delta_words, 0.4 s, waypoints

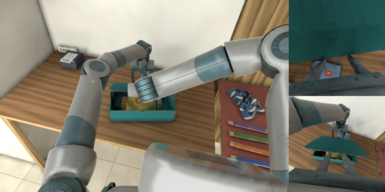R 20 567 602, -2 70 71, 100 -1 4, 44. L 10 759 886, 0 99 17, -100 0 -3, 90. Base. Camera 840, 2 70 71, 100 -3 0

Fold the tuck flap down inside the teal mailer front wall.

R left 2 down 2 away 5 L up 1 near 7 tipaway 0 B500500500
